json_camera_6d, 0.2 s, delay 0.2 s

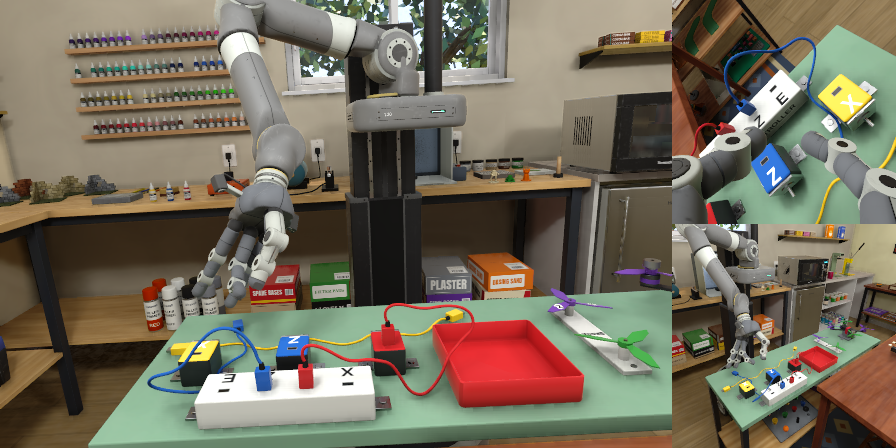R -132 87 623, -8 82 -56, -64 39 66, 29, tips 0 -27 176, 30 125 157, 0 25 178, -30 124 157. Base. Camera 354, -6 -97 -23
{"arm": {"position": [-0.132, 0.087, 0.623], "rotation": [-0.765, -0.414, -0.493, -0.638, 0.389, 0.665], "gripper": 0.029, "thumb": [0.000, -0.027, 0.176], "index": [0.030, 0.125, 0.157], "middle": [0.000, 0.025, 0.178], "ring": [-0.030, 0.124, 0.157]}, "base": [0.000, 0.000, 0.000]}

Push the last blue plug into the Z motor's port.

{"arm": {"position": [-0.150, 0.087, 0.663], "rotation": [-0.826, -0.544, -0.145, -0.328, 0.257, 0.909], "gripper": 0.029, "thumb": [0.000, -0.027, 0.176], "index": [0.030, 0.125, 0.157], "middle": [0.000, 0.026, 0.178], "ring": [-0.030, 0.125, 0.156]}, "base": [0.000, 0.000, 0.000]}
